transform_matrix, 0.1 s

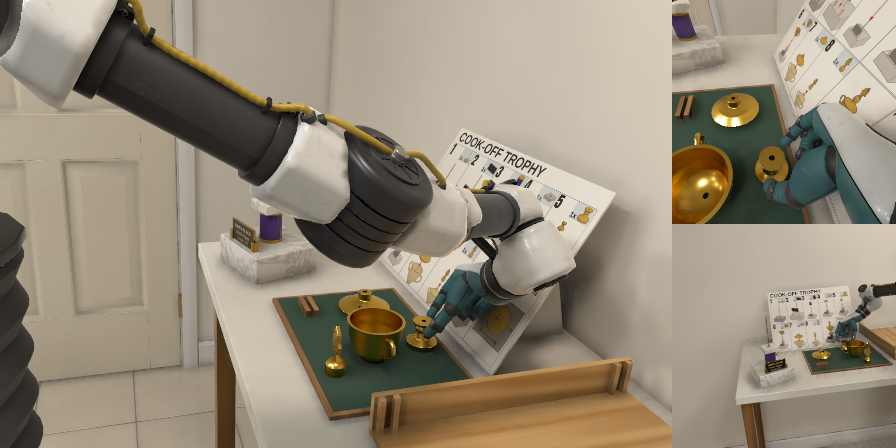R 395 -597 51, 10 52 -85, 98 -19 0, 27, tips 15 17 125, 15 75 125, 6 44 74, -10 40 66, -22 39 59. Base. Camera -458 -440 498, 94 -1 -34, 1 -100 6
matrix: 0.164 0.981 0.099 0.395 0.833 -0.192 0.519 -0.597 0.529 -0.003 -0.849 0.051; gripper: 0.027; thumb: 0.015 0.017 0.125; index: 0.015 0.075 0.125; middle: 0.006 0.044 0.074; ring: -0.010 0.040 0.066; little: -0.022 0.039 0.059
base: 0.000 0.000 0.000

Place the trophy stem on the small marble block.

matrix: 0.164 0.981 0.099 0.396 0.833 -0.192 0.518 -0.588 0.528 -0.002 -0.849 0.036; gripper: 0.028; index: 0.015 0.077 0.125; ring: -0.010 0.040 0.067; little: -0.021 0.039 0.059
